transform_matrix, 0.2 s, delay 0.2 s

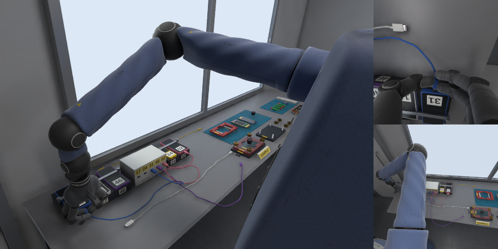R 683 200 52, 19 -9 -98, 1 100 -9, 2, tips 0 -14 159, 15 8 159, -15 13 161. Base. Camera 39 439 707, 59 -68 -44, -74 -67 4
matrix: -0.982 0.013 0.190 0.683 -0.004 0.996 -0.088 0.200 -0.191 -0.087 -0.978 0.052; gripper: 0.002; thumb: 0.000 -0.014 0.159; index: 0.015 0.008 0.159; middle: -0.015 0.013 0.161
base: 0.000 0.000 0.000

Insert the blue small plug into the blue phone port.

matrix: -0.982 0.004 0.187 0.689 -0.010 0.997 -0.074 0.200 -0.187 -0.075 -0.980 0.053; gripper: 0.000; thumb: 0.000 -0.008 0.156; index: 0.015 0.005 0.157; middle: -0.015 0.008 0.158
